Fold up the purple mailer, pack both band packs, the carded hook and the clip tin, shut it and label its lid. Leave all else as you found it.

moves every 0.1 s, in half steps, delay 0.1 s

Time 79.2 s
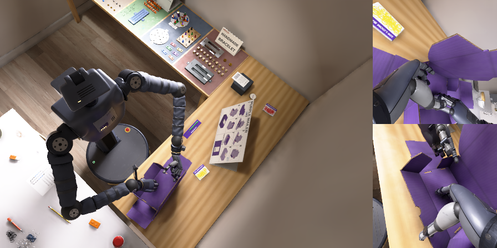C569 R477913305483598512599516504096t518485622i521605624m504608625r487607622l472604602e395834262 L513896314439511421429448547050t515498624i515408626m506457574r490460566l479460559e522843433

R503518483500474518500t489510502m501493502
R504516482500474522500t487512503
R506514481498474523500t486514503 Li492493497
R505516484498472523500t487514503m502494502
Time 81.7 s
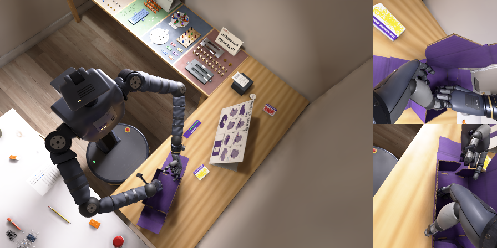C569 R483910296465591478567541562094t507496624i520606624m507604626r487607622l472604602e419825265 L513897315440512421429447546051t515498624i515408625m506456575r490460566l479460559e522844434

R510518493503480510500t496503500
R508518494503482510500t500501500m498518496 Lm500500499
R508518494501482511500t501499500
R508516494500482509500t501497499i502499500m497517496 Li494492498
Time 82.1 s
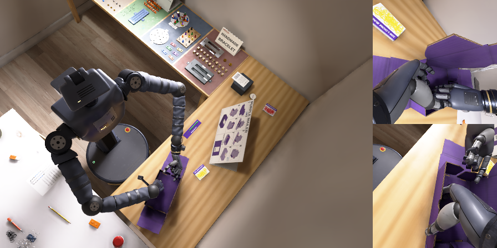C569 R485910295465591476558541570095t509496624i520606624m507606625r487607622l472604602e422825267 L513897314440512421429447546050t515498624i515408625m506456574r490460566l479460559e522844434

R507518492500482509500t500496499m496517497
R507516492501484511500t500495499
R505516493500488509500t498495498i503500500m495515497 Lm500500501
R502518495t498496499m494514498
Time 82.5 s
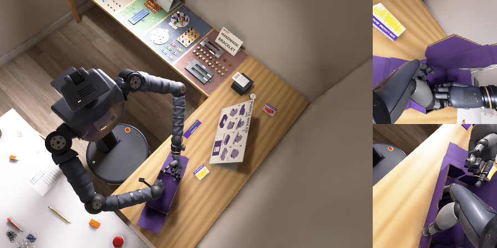C569 R487910294466591474551541576096t516490624i520606624m507609624r487607622l472604602e424826268 L513897314440512421429447546051t515498624i515408626m506456574r490460566l479460559e522843434

R500518496497496508500t496498499
Rt496498499m493511499
Rm493509499 Li494493497
Ri503500500m494507499
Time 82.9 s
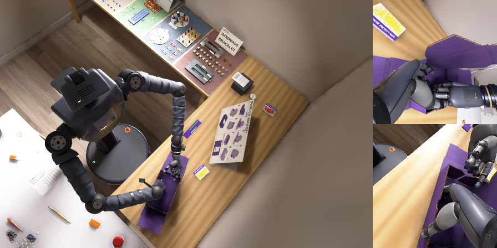C569 R487909294467591474550540577096t516489623i521605624m505612624r487607622l472604602e424826268 L513897314440512421429447546051t515498624i515408626m506457574r490460566l479460559e522843434

Rt495500499i503499500m494506499
Ri503498501m495504499
Ri502496502m495503500
Rt495500499i502495501m496502500
Rt495501500i502494502m497501501
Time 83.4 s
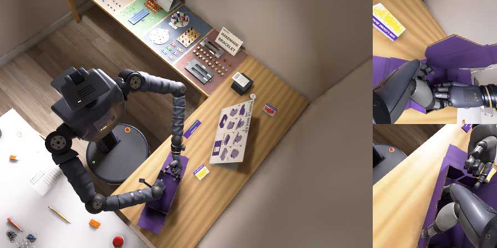C569 R487910295467591475550539577096t516489623i521603625m502612624r487607622l472604602e424826269 L513897314440512421429447546050t515498624i515409626m506457574r490460566l479460559e522843434

Rt495502500m497501501 Li494491497
Rt494503500i502495501m498500501 Lm500499500
Rt494504500i502494501m498499501
Rm498498501
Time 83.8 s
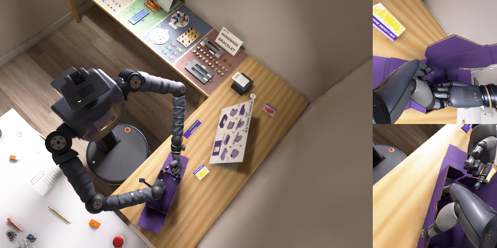C569 R487910295467591475550539577096t516490623i521601625m503611624r487607622l472604602e424826269 L513897314440512421429447546050t515498624i515409625m506456574r490460566l479460559e522843434

Ri502493502m499497502
Rt494503500i502492502 Li494491497
Rt493502500i502491503m499496503
Ri502493502m499495502
Rm499495502 Li494490497m500501500
Rm500494502
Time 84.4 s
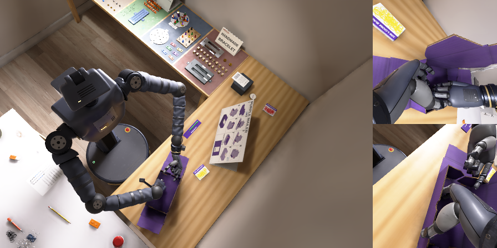C569 R487910295467591475551539577096t516489623i521598627m503610625r487607622l472604602e424826269 L513897314440512421429447546050t515498624i515409625m506456574r490460566l479460559e522843434

Ri503496500m500494502
Rt492505500i503497500m500493502
Ri503498500
Rt492504500i502496501m500492502 Li493490497
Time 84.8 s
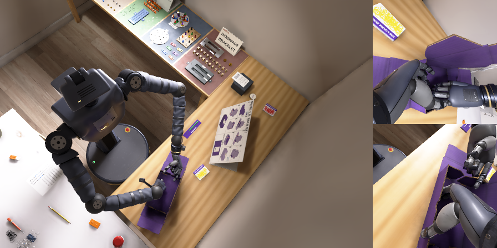C569 R487910295468591475551539577096t516490623i521597626m503610624r487607622l472604602e424826269 L513897314440512421429447546050t515498624i515408625m506457574r490460566l479460559e522843434

Rt493504500i502495502m500491503
Rm500491503
Ri502496501
Rt494503500i502497500
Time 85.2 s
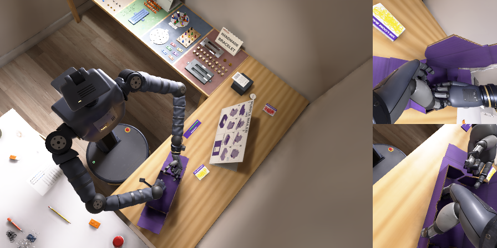C569 R487910295467591475551540576095t516491623i521597627m504604626r487607622l472604602e424826269 L513897314440512421429447546051t515498624i515408626m506457574r490460566l479460559e522844434

Ri502498500 Li494491496
Ri502499500m500498501
Ri502498501m500500501 Li494491496
Ri502497501
Ri502497500m500503500r500499500 Li494489497
hold
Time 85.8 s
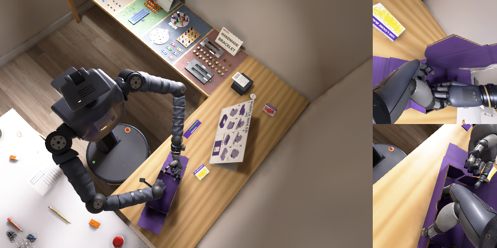C569 R487910295467591474551541576094t517491623i521599626m504601627r487608622l472604602e424826269 L513897314440512421429447546049t515498624i515410625m506457574r490460566l479460559e522844434

Rt494502500m500505499 Li494488497
Ri502495502
Ri502494502m500506499r500499500
Ri502493502m500507499 Li495490497
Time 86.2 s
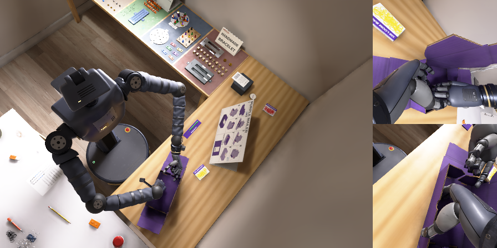C569 R487910294466590474551541576094t517492623i521599626m504602626r487607621l472604602e424826269 L513897314440512421429447546050t515498624i515408625m506457574r490460566l479460559e522844434

Ri502495501
Rt495502500m500509499
hold
Rm500510499
Rm499511499r500498501
Rm499512499
hold
Rm499513498
Rm499514498r500499500
Rr500501500
Ri502494501m499515498
hold
Rm499516497
Ri502493502m499517497
